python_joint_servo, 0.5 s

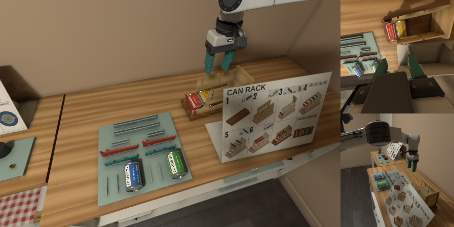R joints 61 107 -102 104 103 -74 46, 848 -176 287, 1 -1 -100, -13 -99 0, 58. Torso joints 571. Base. Camera 510 162 605, 56 -27 -79, -43 -90 0
arm.servo_j([1.069, 1.860, -1.786, 1.810, 1.802, -1.299, 0.809])
arm.gripper.move(0.058)
torso.move(0.571)
base.move(0.000, 0.000, 0.000)

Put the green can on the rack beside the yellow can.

arm.servo_j([1.090, 1.883, -1.694, 2.214, 1.756, -1.288, 1.231])
arm.gripper.move(0.066)
torso.move(0.570)
